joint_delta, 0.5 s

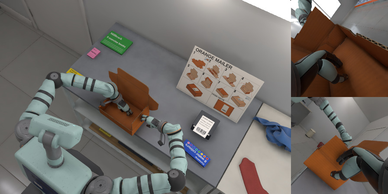R joints 99 76 -101 95 -13 54 63, 523 -155 915, 2 50 -87, 4 86 50, 30, tips 12 18 105, 18 61 105, 4 61 106. L joints 95 44 -85 89 121 -49 -21, 538 -2 835, 5 0 -100, -5 100 0, 28, tips 12 -19 104, 17 -59 105, 3 -60 105. Torso joints 165. Base. Camera 16 -489 2300, 40 27 -87, 57 -82 1

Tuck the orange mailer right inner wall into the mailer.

R563483471519467457586520t500491500i500509500m499515499 L490496498493496504491485t501495500i500501500m500500500 B500500500
